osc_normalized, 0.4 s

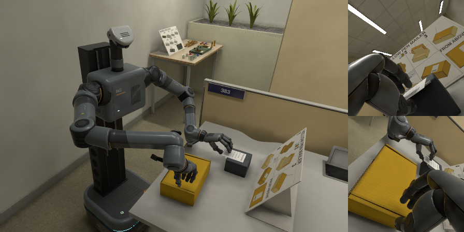R 624 -168 136, 0 0 -100, -8 100 0, 25, tips 17 26 123, 25 68 125, 6 67 125, -14 68 121. L 640 205 81, 77 15 -62, -61 -11 -78, 21, tips 17 -28 124, 25 -66 125, 6 -66 125, -14 -66 121. Base. Camera 1045 -814 875, -52 70 -49, 78 62 5

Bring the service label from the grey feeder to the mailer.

[0.000, 0.000, 0.000, 0.000, 0.000, 0.000, 0.47, 0.000, 0.000, 0.000, 0.000, 0.000, 0.000, 0.000, 0.000, 0.000, 0.000, 0.000, 0.000, 0.008, 0.004, 0.019, 0.000, 0.000, 0.000, 0.87, -0.001, -0.036, 0.000, -0.010, 0.039, 0.000, 0.000, 0.047, 0.001, 0.010, 0.046, 0.000, 0.000, 0.000, 0.000]
